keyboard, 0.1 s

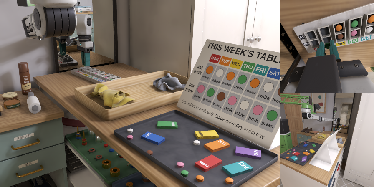R -298 392 1563, 0 100 -1, 62 -1 -79, 17. Base. Camera 464, 0 34 94, 100 0 0

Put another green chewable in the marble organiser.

> f4 x17
